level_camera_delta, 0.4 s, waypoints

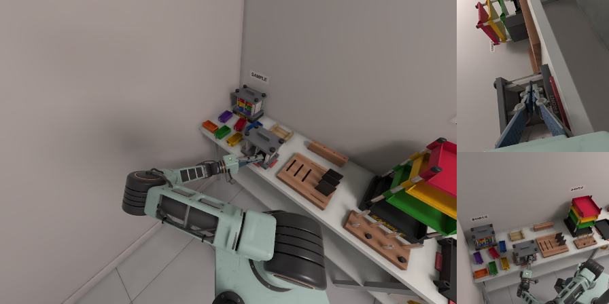R 156 620 460, 96 -1 27, 1 100 1, 1. Base. Camera 647, 0 78 63, 100 0 0

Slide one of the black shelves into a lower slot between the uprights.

R507500506501499501499 B500500500
